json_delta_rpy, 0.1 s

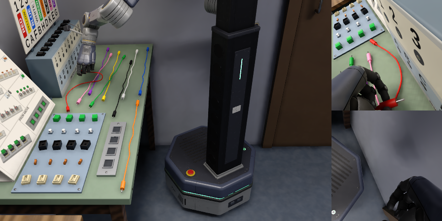R 72 -241 694, -50 0 -86, 86 0 -50, 9, tips 18 30 107, 18 65 108, 6 43 74, -10 40 66, -21 39 60. L 232 573 829, 23 12 -97, 86 -50 14, 1, tips 17 -35 106, 21 -56 108, 7 -45 63, -10 -43 56, -22 -42 51. Base. Camera -1093 826 1531, 73 -37 -58, -47 -88 -4

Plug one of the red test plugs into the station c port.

{"left": {"grip": 0.00}}
